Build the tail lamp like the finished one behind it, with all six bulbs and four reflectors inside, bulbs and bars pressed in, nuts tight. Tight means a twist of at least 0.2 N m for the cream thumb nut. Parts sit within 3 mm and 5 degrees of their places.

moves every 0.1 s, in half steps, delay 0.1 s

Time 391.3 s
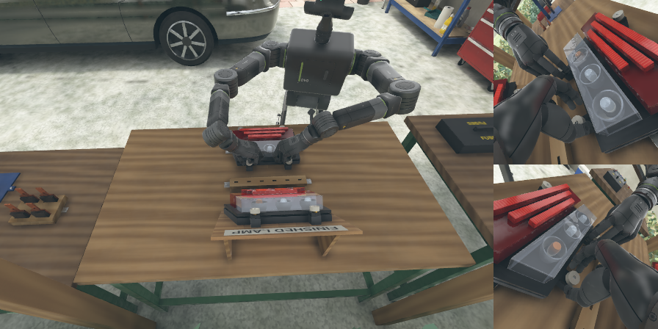C551 R502683404505600501597495523030t515525624i524570625m506570625r490540566l479540559e479637470 L538683405496600501600504505037t524484625i524431625m506432625r490460566l479461559e636628430

L545500470t490490499
L562502503t493490499
L550496531t499498500
L522494548t501501500
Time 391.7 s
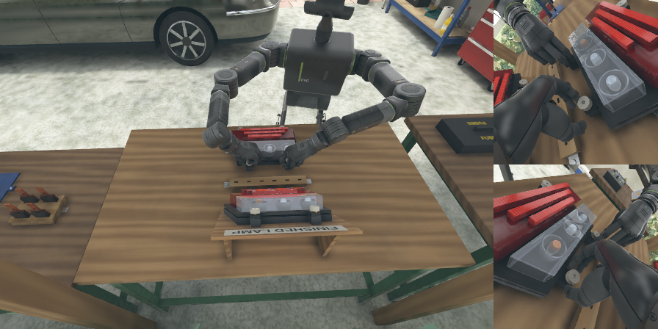C551 R502684403505600501597495523030t515525624i524570625m506570625r490540566l479540559e479637470 L546684401495600499600505505033t513474624i523422626m506430625r490460566l479461559e645628430

L506498563i500510499e515478505
L493498555i500515498
L462500535i499514498m501509498
L442500502i500503499m501513497
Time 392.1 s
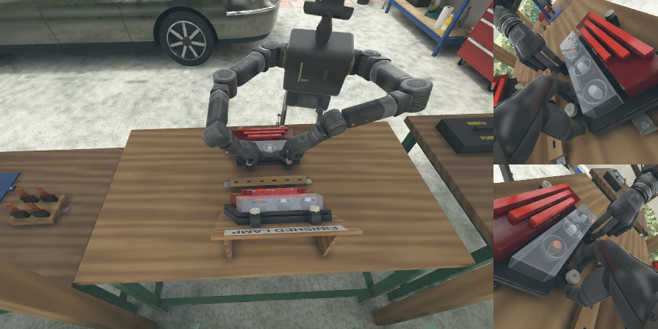C551 R502684404505600501597495523030t515525624i524570625m506570625r490540566l479540559e479637470 L544684410495600499600505505032t512477624i523434625m506426626r490460566l479461559e645625430

L450500478t504498500i500498500
L478500461t504498500i500496501m500501500
L497498449i500497501m500498501
L500500449t494493500
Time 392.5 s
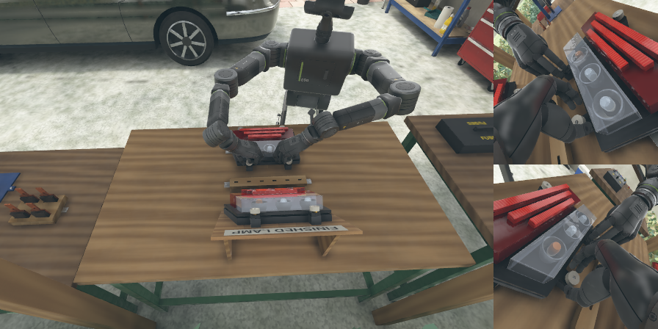C551 R502683404505600501597495523030t515525624i524570625m506570625r490540566l479540559e479637470 L538684405496600501600504504037t526484625i524431625m506432625r490460566l479461559e637629430

L500500462t491490499
Lt491487498m500499500e492502500
Lt497495499
Lt499500500
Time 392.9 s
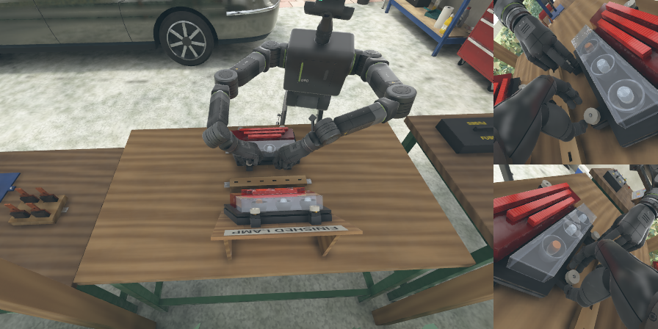C551 R501684403505600501597495523030t515525624i524570625m506570625r490540566l479540559e479637470 L537684399495600500600505504027t514473624i524431625m506431626r490460566l479461559e635630429

Lt501503501
hold
hold
L501498499
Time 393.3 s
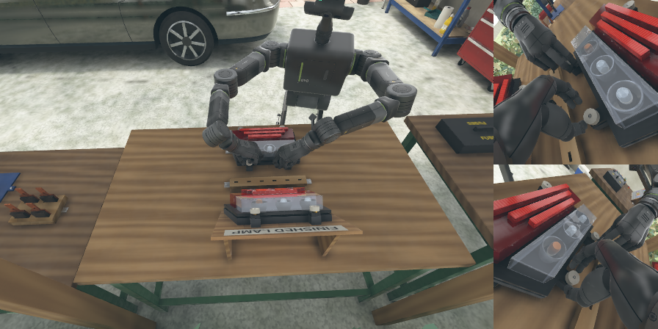C551 R502684404505600501597495523030t515525624i524570625m506570625r490540566l479540559e479637470 L538684400495600500600505504030t515475625i524431625m506430626r490460566l479461559e635630429

hold
hold
hold
L539498508
L569498513
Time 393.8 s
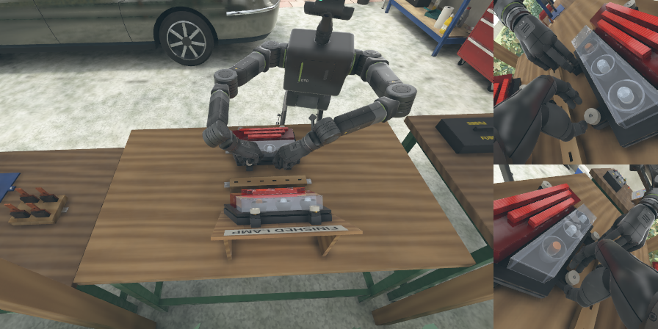C551 R502684404505600501597495523030t515525624i524570625m506570625r490540566l479540559e479637470 L538684399495600500600505504030t515476625i524431625m506430626r490460566l479461559e637630429

L564498526
L529498541e535484506
L509500557i500509499
L498500564i501516498
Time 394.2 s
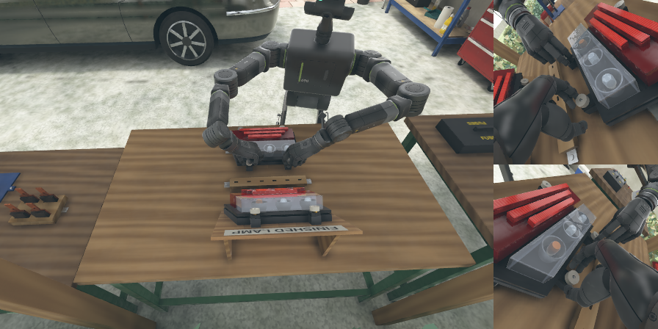C551 R502684403505600501597495523030t515525624i524570625m506570625r490540566l479540559e479637470 L547684403494600499600506506037t515476625i522418627m506430626r490460566l479461559e647626430

L469500550i501519497m501502499
L440502533i500519497m503507498
L445500504i499514497m504510497
L472498466i500499500m501503499e459518497
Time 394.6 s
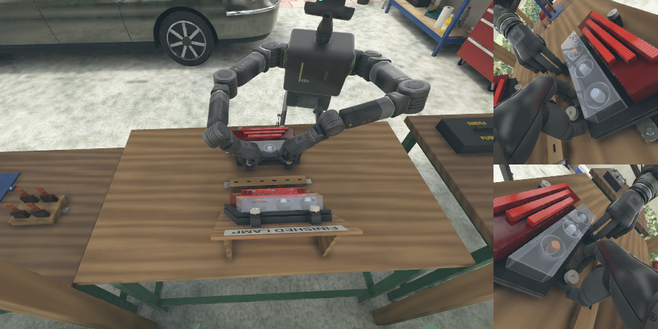C551 R502683404505600501597495523030t515525624i524570625m506570625r490540566l479540559e479637470 L540684409495600499600505505029t513477625i524436624m506430625r490460566l479461559e639626430

L493502447t502499499i500494501m501500500
L503502443t496496499i500493502m500498501
L522502456t491493499
L538500473496496501500i500498501
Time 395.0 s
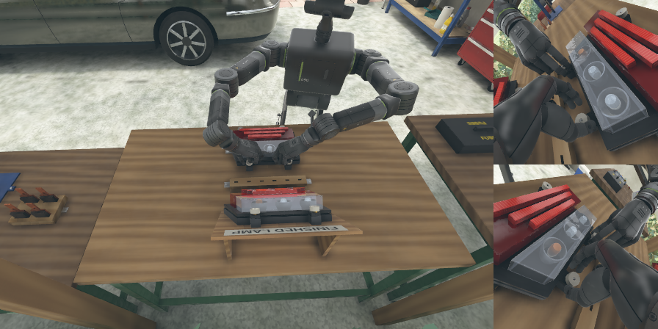C551 R502683404505600501597495523030t515525624i524570625m506570625r490540566l479540559e480637470 L538684403496600502600504505036t534482624i524432625m506431625r490460566l479461559e636629430

L531498504497476503500t484490499
L512496540499456501500t494497499e525430512
L501492540499444501500t498501500e499406520
L500492521500444500500
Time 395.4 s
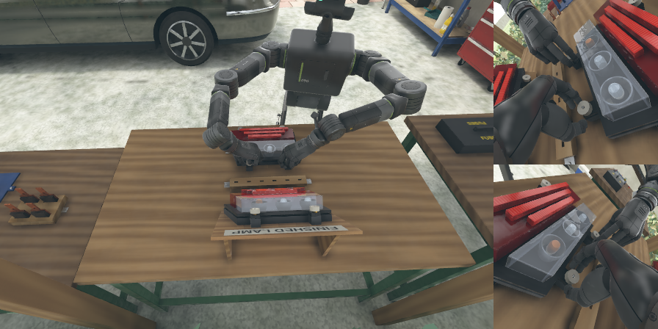C551 R502684403505600502597495523030t515525624i524570625m506570625r490540566l479540559e479637470 L543684404495600499597505524028t515474624i524431626m506431625r490460566l479461559e642618432

L500496506500462500500
hold
hold
L503496500
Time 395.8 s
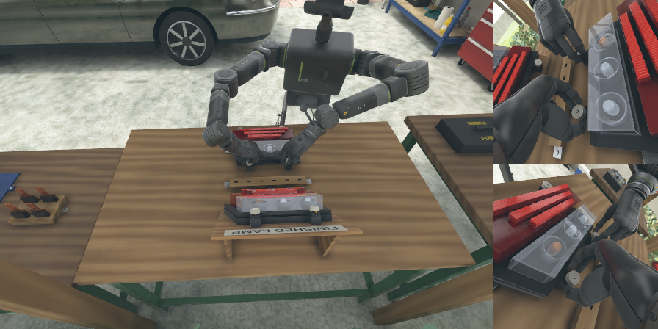C551 R502684404505600501597495523030t515525624i524570625m506570625r490540566l479540559e479637470 L542684405496600497589505544030t515475624i524431626m506431625r490460566l479461559e639611434

hold
hold
hold
L500498503
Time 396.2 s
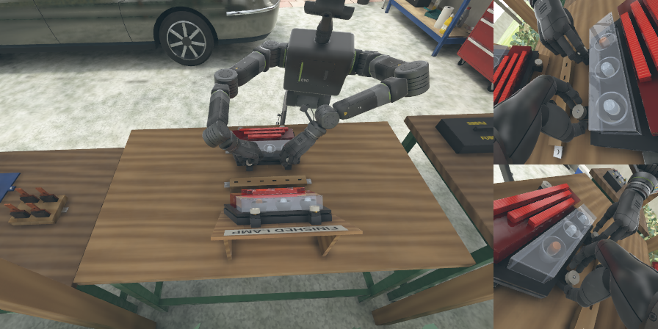C551 R502684404505600501597495523030t515525624i524570625m506570625r490540566l479540559e479637470 L542684405496600497589505544030t515475624i524431626m506431625r490460566l479461559e639611434

hold
hold
hold
R503498503500506500500t500501500i500499500m500498500 Lt500498500i500504500m500503500
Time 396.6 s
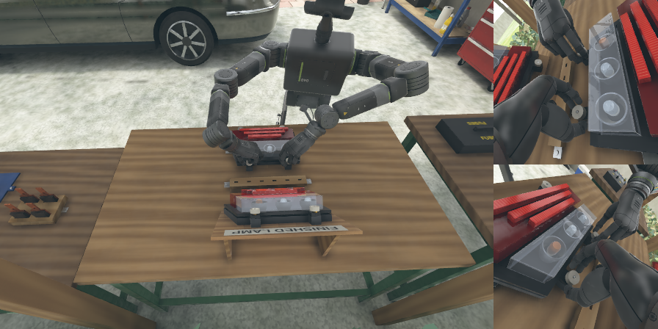C551 R502684404505600501597495523030t515525624i524570625m506570625r490540566l479540559e479637470 L542684405496600497589505544030t515475624i524431626m506431625r490460566l479461559e639611434

R503498503500512500500t500504500i500497500m500496500 Lt500495500i500506500m500505500
R501496504500512500500 Li500506500m500505500
R501496501500510500500i500497500m500496500 L503498503500502500500t500496500i500506500m500505500
R500496503500522500500t499503500i500497500m500496500 L504498502500520500500t500496500i500501499m500505500
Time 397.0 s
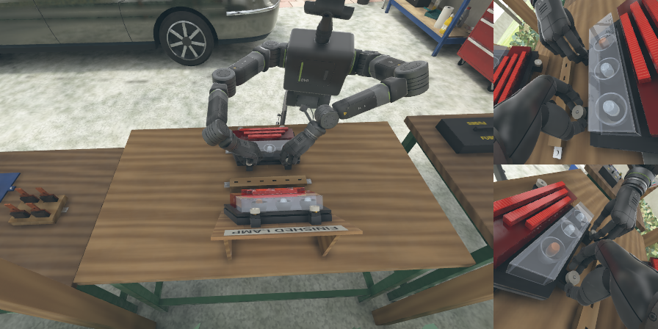C551 R501684404505600501599495516023t516528624i524567625m506566625r490540566l479540559e477637472 L542684405496600497590505544021t515471624i524436626m506436625r490460566l479461559e639611434

R501498504500538500500i500497500m500496500 L504498502500542500500t500501500m500503500
R500498506500550500500t500498500i500497500m500498500e448496550 L503498500501554501500t501487496i499510497m500506497r500499499l500500499
R500498506500554500500i500497500m500501500 L503498500501556501500t503473490i497518495m499512494r500500497l500500497
R501498507499554501500t501501500i500501500m500499499 L503498503500556500500t504463483i496523492m499517491
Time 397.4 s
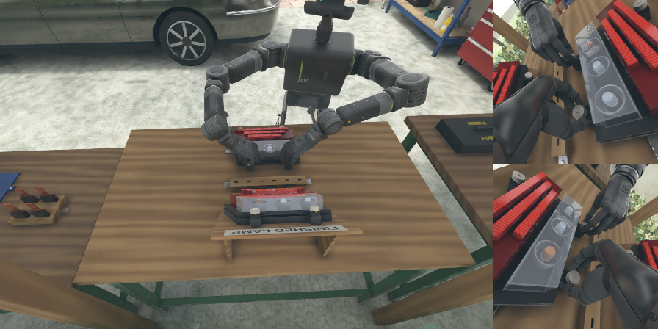C551 R502684404505600500599495486022t515527624i524564625m506565626r490540566l479540559e468637481 L542684405495600500599505514017t516469624i524436626m506438625r490460565l479461558e642624430

R500496508499554501500t502516496i499495498m500492497r500501498l500500499 L501498501500558500500t502468486i497520493m499514493r500500497l501499497
R501496507500554500500t503530490i498488496m499485494r500500497l500500498 L501498501500558500500t501466484i497523491m500515493r500500497l501499498e465546494
R501496507500552500500t504536483i497483494m499480491 L500498503499554501500t499467484r500500497l501499498
R501496504499534499500t505533484m499479490r500500497l501501498 L500496506499536501500t496467484m501512494r500500497l500500498
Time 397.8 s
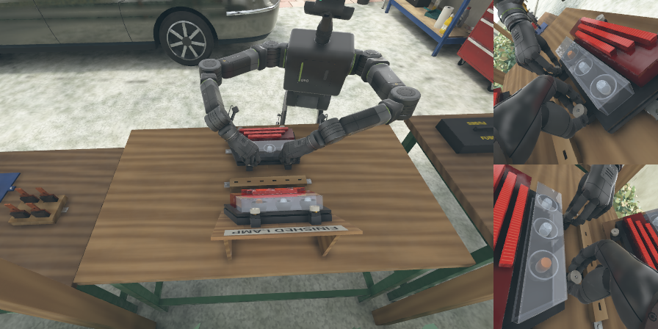C551 R502684405504600498587495451015t514533623i523561624m506566626r490540564l478540557e460636491 L542684404495600502597505477013t523467624i524436626m504442624r490460561l479460555e637633429

Rt506533484m499477489r500500497l501501498 Lt494467484i496524490r500500497l500500498
Rl501501498 Lt492467484l500500498
R500496503t508533484r500500497l500500498
Rl500500498 Lt491467484i499525490r499499499l500499498
Rt504518494i499493498m496488496r500500499l500500499 Lt495483494i500513496m501505497r500499500l500500499
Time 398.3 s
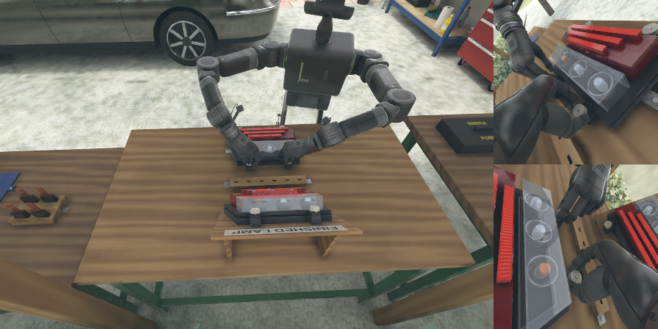C551 R502684405505600497584494446015t513533623i523561624m511566626r490540560l479541555e459635492 L542684404494600502596506471014t523467624i521435626m505442624r491460558l479460552e636635429

Rt499500500i499500500m499500500r500500501l500500501 Lt501500500i499500500m500501500r500500501l500500501
Rt500499500i500501500m500501500r500500502 Lt500501500i498499500m500499500
Rt500498500i500501500m501501500 Lt500501500i499498500m500498500
Rt501498499i500501499m501501499 Lt499501500i499498500
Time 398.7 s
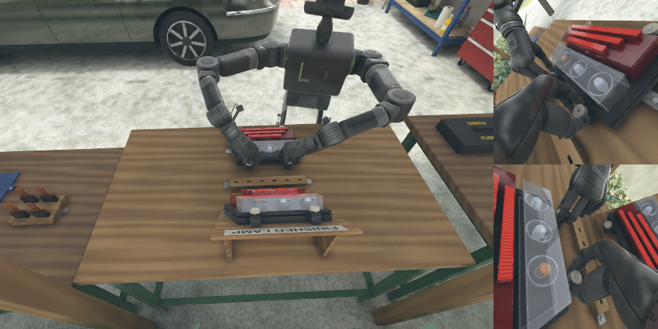C551 R502684405505600497584494446019t513532624i523563625m510568626r491540561l479540555e459635492 L542683404494600502595506471017t524469624i522433626m504441625r490460559l478459553e636635429

Rt500497500i500502500m501501499 Lt499502500i499498500m500497500
Rt501494500i500506500m499503499r500500502l500500502 Lt496506500i500496499m501492500r500500502l500501502
Rt501494501i500508501m498502499l501499503 Lt493507500i502498499m501491500r500500504l500501504
Rm496501499r500500503 Lt494504500m502493500
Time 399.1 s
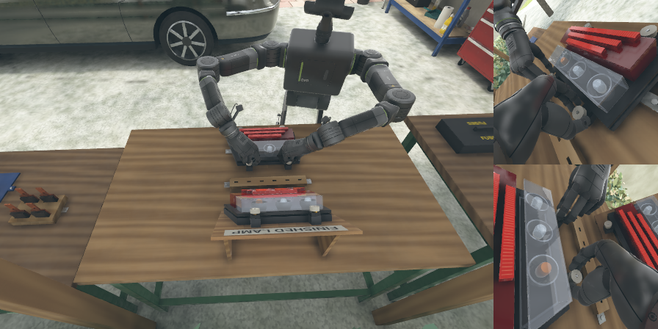C551 R501684405505600497584494446027t513528623i523567625m510571626r491540562l478540556e459635492 L542683405495600502595506470026t521473624i521430626m505435625r490460560l478460554e635635429

Rt502497501i500501501m497499500l500499502 Lt496501500i502501500m501498500l501501504
R501498501501488501500i500498500m498498500r500500502 L503498500499488499500t498500500r500500502
R501498501501468501500t502498501l500500501e520502471 L503498503499466499500r500500502l500500502
R501498499500446500500r499500501l500500501 L504498504500444500500t499500500m500500501r500500502l500500501
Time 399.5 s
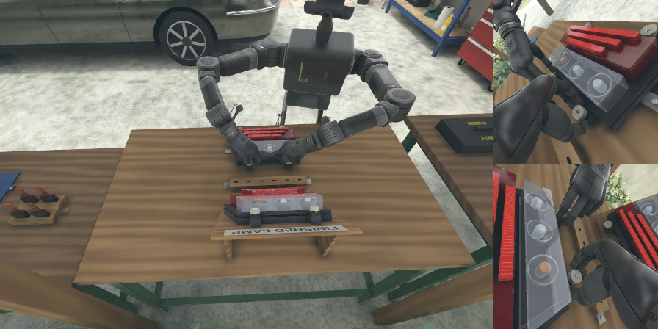C551 R501684405504600498587495450030t515525624i523570625m507571625r491540565l479539559e461636490 L542684405495600501597505475031t516476624i523431625m506431625r491460564l479461558e637633429

R502498496499432501500t500498501m500499500 L504496504499430501500r500500502l500500501e534430510
R504500496500428500500 L504496504499424501500e509404516
R504498496500430500500t499500500 L501496504500428500500e489388526
R506496497500436500500 L501498504501434501500
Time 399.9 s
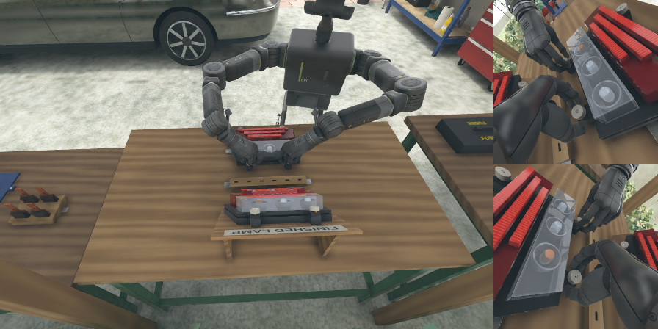C551 R501684404505600500600495493031t516523625i523569625m507570625r490540566l478539559e471637477 L542684405495600498597505522031t515476624i523431625m506430626r491460566l479461560e641616432

R506496497500448500500t499501499 L501496504501444501500
R506498500500470500500 L503496503501466501500
hold
L501498501500498500500
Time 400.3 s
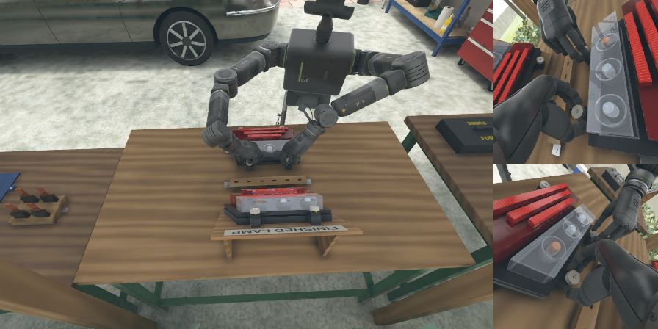C551 R502684404506600502597494523030t515524624i523569625m507570625r490540566l478539559e479638470 L542683405495600498586505551031t515476624i523431625m506430626r491460566l479461560e636604436

hold
Rt500501500i500499500m500499500 Lt500499500i500502500m500502500
Rt500504500i500496500m500495500 Lt500496500i500505500m500506500
Ri500496500 Li500505500
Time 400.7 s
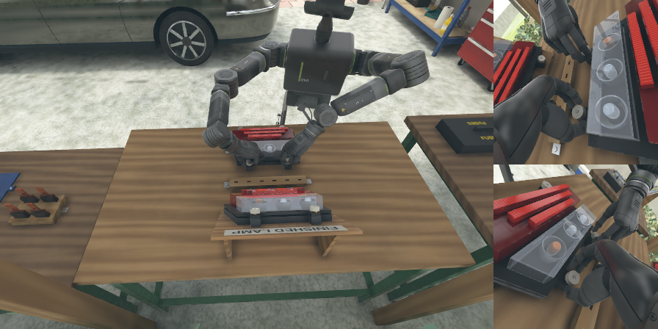C551 R502684404505600502597494523030t515524624i523569625m507569625r490540566l478539559e479637470 L542683405496600497586505551029t516476624i523432625m506431626r491460566l479461560e635604437

Rt500504500i500496500m500495500 Li500505500m500506500
Rt500504500i500495500m500495500 Lt499497501m500506500
Rt500501500m500495500 Lt499497500i500500499m500501499
Rt500499500i500495500m499500500 Lt500496500m500500499
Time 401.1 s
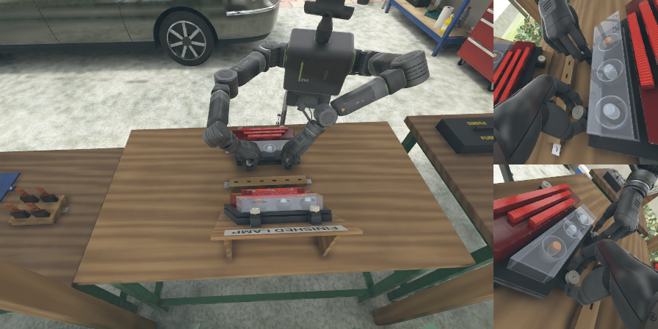C551 R502684404505600502597494523021t515528624i524564625m507564626r490540566l478539559e479637470 L542683405496600497586505551021t515472625i524436626m506437626r491460566l479461560e635604437

Rt501511497i499495498m499495497l501500499 Lt501489497i499507498m500507497r499500499l500500499
Rt503527491i498489496m499488494r500501498l501500497 Lt503476491i498516496m499515494r500500497l500500498
Rt503533487i498487494m500485493r500500497 Lt504465483i497522492m499522490l501500497
Rt503526490i498488496m500488495 Lt505465483r500500497
R503496503t502526490i498487496m500487495r500500497l501500498 Lt505465483i497521492r500500497l501499497
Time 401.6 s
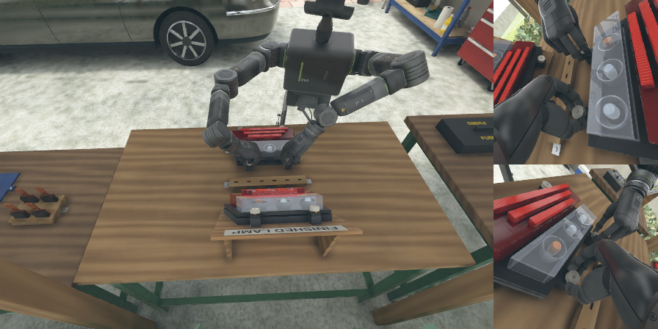C551 R502684404505600502597494523016t515531624i524562625m506562625r490540563l479539557e479637470 L542684405496600497586505551016t514469624i524437625m506439625r490460563l479461557e635604437

Rt502527490r500500497l501500498 L503498503500502500500r500500497
R501496504500518500500t502527489i498486495m499486494l500500498 L503498503500518500500r500500497l500500498
R500498506500540500500t502528489r500501497l500500498 L503498503500540500500t506465483r500500497l500500498
R500498508500554500500t503529488i497485494m499486493l500500498e438496554 L503498503500556500500
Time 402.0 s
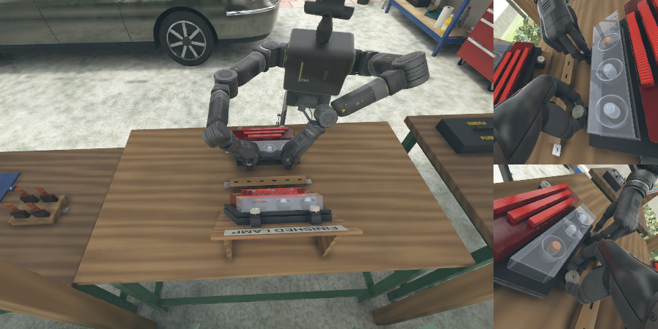C551 R502684404505600501599495515016t514531624i524562625m506562625r490540560l479539555e475638473 L542683405496600498590505544016t516468624i525437625m506439625r491460560l479460555e638610434

R500496508499558501500t506532486i497484494m500483492r500501497l500501498 L501498504500562500500t503465483r500499498l500499498
R500496508499560501500t508535484i497483493m500481491l500501498 L503498506500564500500
R500496508500560500500t511535483m499480490r500501498 L503498506500562500500t499465483i496522491m499516492l500499498e488576484
R501496510500560500500t513535484l500501499 L503498506500562500500t497466484r499499499
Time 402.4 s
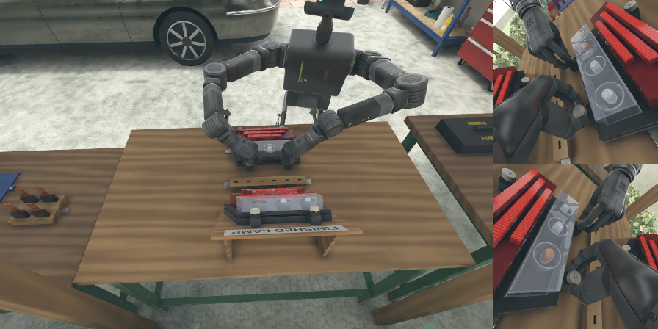C551 R502684404505600499597495477014t507532623i525559624m508564625r490541557l478540552e464636485 L542684404495600499600505505013t522467623i525436626m505442624r491460558l479460552e641626430

R501496510500558500500t516534484m498478489r500501499l500501499 L503498506501562501500
R502496509500540500500 L504496507501546501500t493468484i495523490m501513493r499499499l500499499
R502496509500520500500t518533484r500501499 L502496509t490469484r500498499
hold
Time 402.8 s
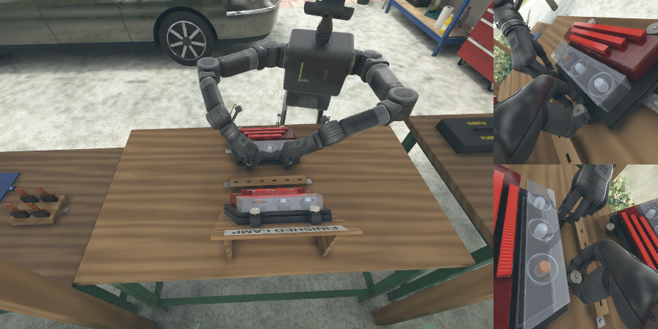C551 R502684405505600497585495447013t506534622i526558624m507565626r490542556l478541551e459635492 L542684404495600501596506471010t526465623i523436626m504445624r490459556l478459551e636633429

Rt520534483 Lt487469485i498525490m502511494
hold
Rt514521493i497491497m498485494 Lt495482493i498516495m501507497
Rt502504499i499498499m500497499 Lt498496499i494502500m499503499
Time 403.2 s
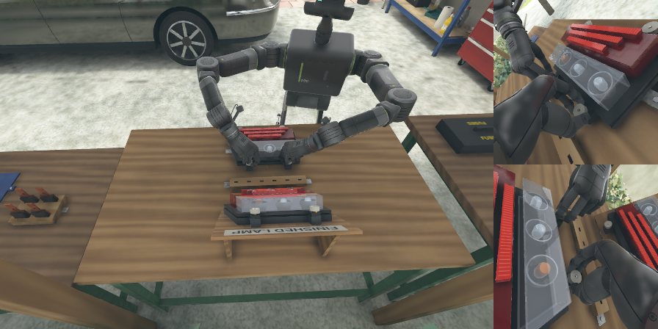C551 R502684405505600497584494446013t506534622i526558624m508565626r490542556l478541551e459635493 L542684404494600501596506471011t526466623i529437626m506444624r490457556l478458551e636633429

Rt500499500i500501500m500501500 Lt500499499i494497500m498500499
R501496507t500498500i500501500m501501500 Lt500500499i497498500m499499499
Rt501498500i500502500m500501500 Lt500501499i499498499m499499499
Rt501497500i500502500m500500499 Lt500502500i499498500m500498500
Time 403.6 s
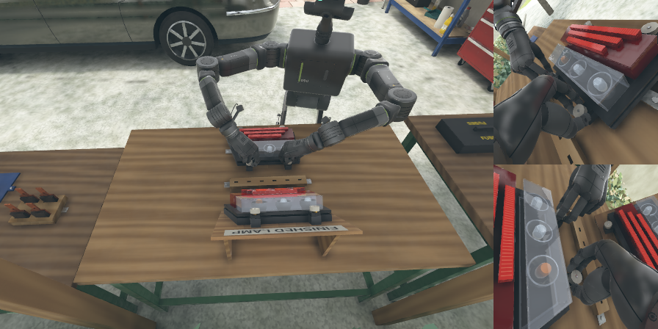C551 R501684405505600497584494446018t505532622i526560625m507569627r490542556l478541551e459635493 L542684404495600501595505471015t526468623i523433626m503442624r490457556l478458551e636633429

Rt503493501i500507500m500503499r500499502l500499502 Lt496507501i499494500m500490501r500502502l500501502
Rt506493501i499507500m499503498r500499504l500499503 Lt493507502i500495500m501487501r500503504l500501503
Rt507495502i498506501r500497505l501497504 Lt492506501i501498499m503487500r500502506l501502506
Rt506498501r500499506l501499505 Lt493503500i502502499m503494500l500501504
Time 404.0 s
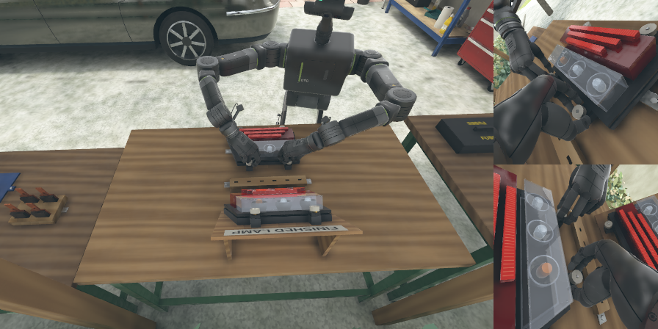C551 R501684406504600497584495446029t509525623i526567625m507572625r490541559l478540553e459635493 L542683405495600501595505470029t521474624i522428626m504432625r490460559l478459553e636634429

R501498499500492500500t505499501m500499500 L501498499500492500500t495501500m502500500r500500503
R501498499500474500500t506499501m500497501r500501503l500500503e517502474 L503498497500472500500r500500502l500500502e515480502
R502498496500454500500r500500502 L504498499500450500500r500500502
R503500494500436500500t504499501r500500502l500500502 L504498502500434500500r500500502
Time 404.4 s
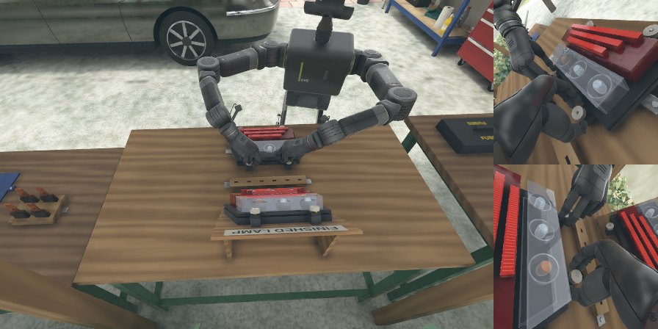C551 R501684405505600498590495456030t515525624i524569626m506571625r490541564l478539558e462636488 L542684405495600501598505482031t516476624i524430625m506430625r490460563l478460557e639630430

R503500494500430500500t502499500 L501498504500428500500r500500502l501500502e513418515
R504500496500432500500t500499500 L501496504500428500500r500500502e488390525
R504496496499438501500t498500500r500500501 L500496506500434500500
R504496499499452501500t497501500 L503496506499450501500l500501501e460408534
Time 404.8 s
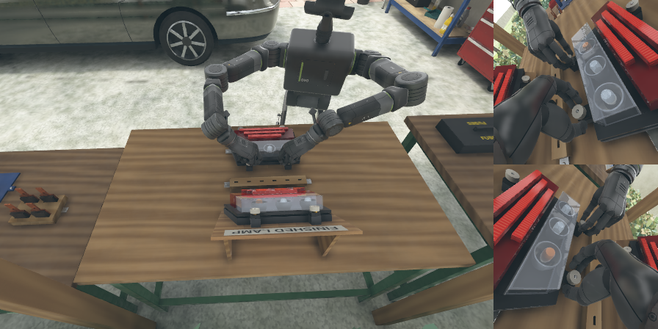C551 R502684404506600500600494500031t518524625i524569626m506569626r490540565l478539559e473637475 L542684405496600499596504529031t515476624i524430625m506430625r490460566l479460559e638610434

R504498502501474501500 L503496503500472503500
R503498503501492501500 L503498500501490501500
L501498501
hold
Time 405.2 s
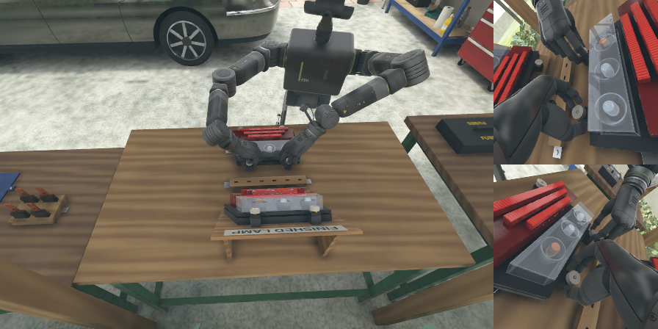C551 R502684404505600501598495517030t515525625i524569626m506569626r490540566l478539559e477638471 L542684405495600498589505545031t515476624i524430625m506430625r490460566l479461560e635604437

R501496501t500504500i500496500m500497500 Lt500498500i500502500m500502500
Rt500506500i500494500m500494500 Lt500496500i500504500m500504500
Rt500506500
Rt500503500i500494500m500494500 Lt500496500i500504500m500504500
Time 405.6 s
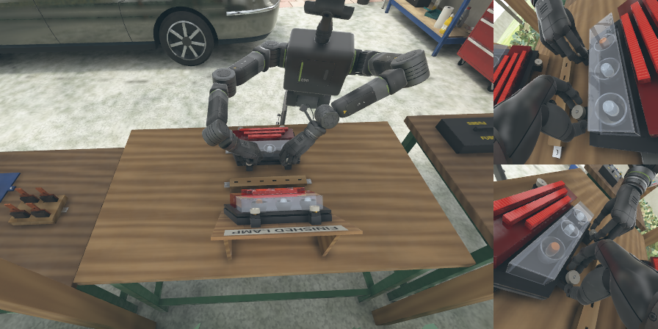C551 R502684404505600501598495517022t515528625i524565626m506566626r490540566l478539559e477637471 L542684405495600498589505545026t515473624i524433625m506433625r490460566l479461560e635604437

Rt500500499i500494500m500494500 Lt500497500i500504500m500504500
Rt500503499i499499499m500498499 Lt500497500i500504500m500504500
Rt501519494i498494497m499493496r500500499l501500499 Lt499500500i499500500m500499500
Rt503533488i497488495m499488493r500500497l501500497 Lt501486496i499506498m500506497r500500499l500499499
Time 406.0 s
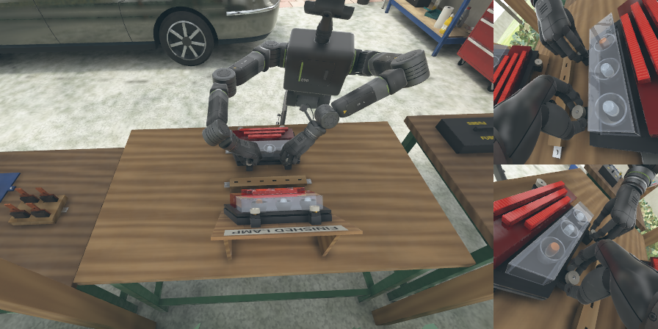C551 R502684404505600501598495517020t515528625i524562626m507563626r490540566l478539559e477637471 L542683405495600498589505545021t516471624i524436626m506436625r490460566l479461560e635604437

Rt505541481i497481493m499482491 Lt503472489i498513495m500512494r500500497l501500497
Rt505539482r500500497 Lt504463483i497518493m499517492
Rt504538482r500500497l500500498 Lt504465483r500500497l501499497
Rl501500498 Lt504465483i497518493m499517492r500500497l501499497
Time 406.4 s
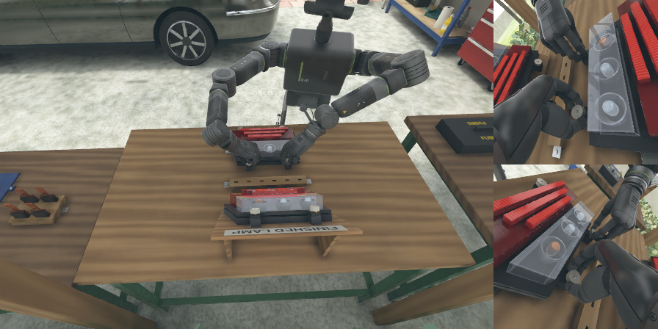C551 R501684404505600501598495517016t516531624i524561625m507563625r490540563l479539556e477637472 L542684406495600498589505545017t516468624i523437625m506437624r490460563l479461557e635604437

R504496502500504500500r500500497l501501498 L501496499500504500500
R503496503500520500500r500500497l500501498 L501496499500522500500t503466484r500500497l500500498
R501496504500540500500e456496538 L501496499500542500500r500500497l500500498
R501496504500552500500r499501497l500500498 L503496497499554501500
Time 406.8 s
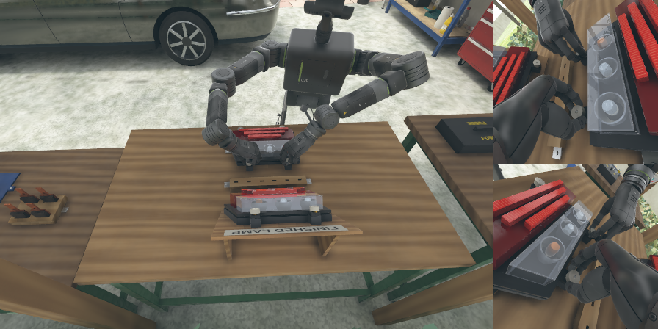C551 R501684404505600501600495508016t514531624i524561625m507563625r491540559l479540554e473637475 L542684405496600498593505537016t518468624i523437625m505438624r490460560l479460554e639611434

R500496506499554499500 L503496500499556501500t500465483m500515493r500499498l500499498
R500496506497554500500t509537482i497484493m498480490l500501498 L501496501501556501500t499468486i498518494m500512495r500499498e498574483
R501496507497554500500 L501496501501558501500t498467485i498520493m500512495l500499498
R501496507500554500500t513536482m499479489r500501499 L501496501499558501500t496466484i498522492m500512494r499499499
